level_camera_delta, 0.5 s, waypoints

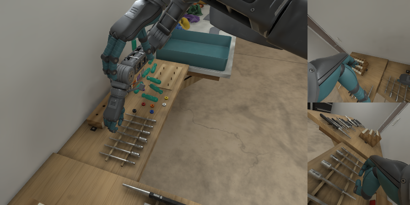R -147 626 571, -3 100 1, -35 0 -94, 5, tips 17 33 107, 18 61 108, 6 43 74, -10 40 66. L -55 246 431, 0 100 0, 79 0 61, 96, tips 15 12 123, 21 -106 124, 4 -106 125, -13 -107 122. Base. Camera 667, 0 65 76, 100 0 0

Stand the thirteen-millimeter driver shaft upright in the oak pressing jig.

R496532501500500501501t500500500i500500500m500501500r500500500 L500500500 B500500500
